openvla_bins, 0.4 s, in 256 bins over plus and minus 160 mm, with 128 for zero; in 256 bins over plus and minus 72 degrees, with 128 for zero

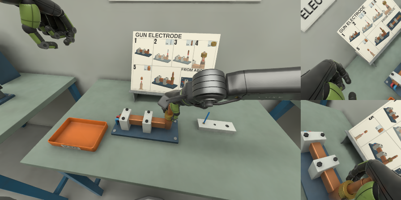R 78 56 452, 1 75 66, -39 -61 69, 35, tips 16 22 124, 24 71 125, 7 72 125, -10 43 56, -22 42 51. L -240 -142 306, -1 75 66, -39 61 -69, 9, tips 17 -30 106, 18 -64 108, 7 -44 74, -10 -40 66, -21 -39 60. Base. Head 9 41. Camera 1309, 0 -75 -66

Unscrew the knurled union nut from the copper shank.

128 128 128 128 128 129 127 127 123 128 128 132 128 128 132 128 128 127 132 128 127 132 128 128 128 128 128 128 25 128 128 128 128 128 128 128 128 128 128 128 128 128 128 128 128 128 128 128 128
